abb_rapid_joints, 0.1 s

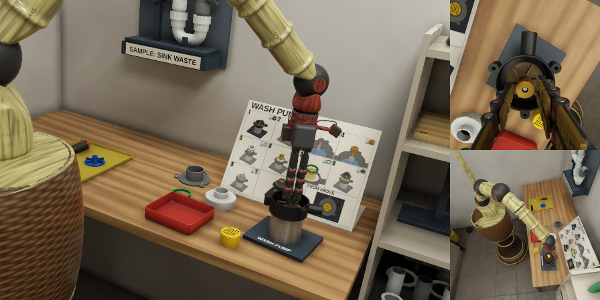R joints 49 37 29 67 0 47 -161, 487 -516 153, -1 1 -100, -93 -38 0, 36. Torso joints 309. Base. Camera -635 -738 666, 88 32 -36, 38 -92 11
MoveAbsJ [48.6,37.3,29.4,66.7,0.2,47.0,-161.0], vmax, fine, tool0;
g_MoveTo 35.6;
Set_torso [308.8];
Set_base [0.0,0.0,0.0];

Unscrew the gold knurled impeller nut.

MoveAbsJ [48.6,37.1,29.5,66.9,0.4,46.4,-158.2], vmax, fine, tool0;
g_MoveTo 35.4;
